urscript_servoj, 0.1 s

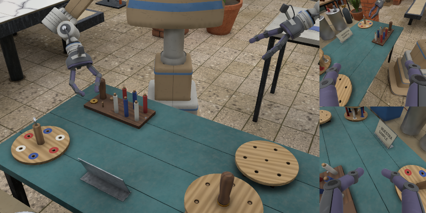R joints 15 43 -2 108 -65 -28 154, 481 -308 170, 66 37 -66, 50 -87 0, 35, tips 0 -26 146, 0 26 147. L joints 78 58 -58 77 -83 39 118, 432 279 319, 8 -82 -56, -100 -6 -5, 126, tips 0 75 146, 0 -74 147. Torso joints 570. Base. Camera 1457 -38 776, -82 -2 -57, -2 100 0
servoj([0.2698, 0.7569, -0.0373, 1.8918, -1.1425, -0.4865, 2.6908]) # right
rq_move(184) # right
set_thumb([0.000, -0.026, 0.146]) # right
set_index([0.000, 0.026, 0.147]) # right
servoj([1.3540, 1.0186, -1.0189, 1.3464, -1.4440, 0.6831, 2.0528]) # left
rq_move(0) # left
set_thumb([0.000, 0.075, 0.146]) # left
set_index([0.000, -0.074, 0.147]) # left
set_torso([0.570])
set_base([0.000, 0.000, 0.0000])

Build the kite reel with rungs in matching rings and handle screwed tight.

servoj([0.2365, 0.7212, -0.0786, 1.9986, -1.1657, -0.4900, 2.7020]) # right
rq_move(185) # right
set_index([0.000, 0.025, 0.147]) # right
